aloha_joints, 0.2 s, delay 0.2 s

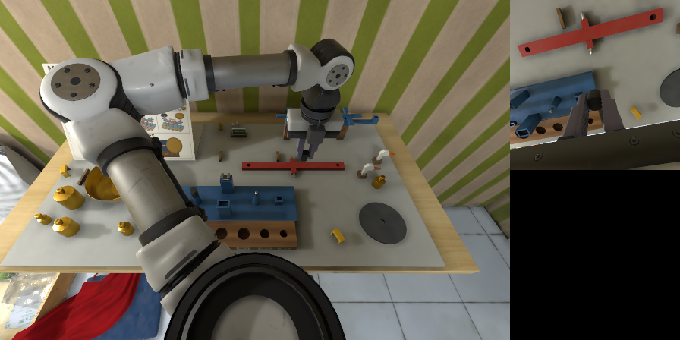R joints -46 109 81 122 69 87 -77, 614 -127 181, 1 0 -100, 0 -100 0, 19. Torso joints 652. Base. Head 0 52. Camera 245 0 586, 61 0 -79, 0 -100 0
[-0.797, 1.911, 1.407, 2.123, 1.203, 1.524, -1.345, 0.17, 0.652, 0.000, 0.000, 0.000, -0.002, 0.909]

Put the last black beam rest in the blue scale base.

[-1.158, 1.817, 1.383, 2.361, 1.264, 1.526, -1.218, 0.00, 0.652, 0.000, 0.000, 0.000, -0.003, 0.909]
